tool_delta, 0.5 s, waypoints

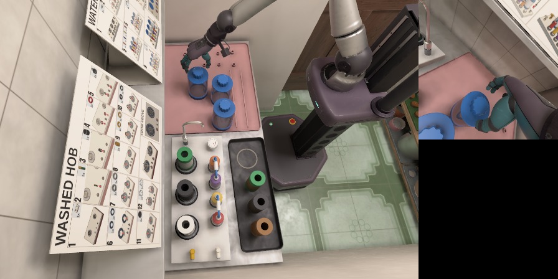R -21 894 695, 0 100 0, -97 0 -22, 74, tips 15 2 125, 23 91 125, 6 91 126, -10 40 66, -22 39 60. Base. Camera 1881, 3 92 38, 100 -3 0

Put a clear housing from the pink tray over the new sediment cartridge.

R502498521500501499489t500506500i500493500m500493500r500500500l500501500 B500499500
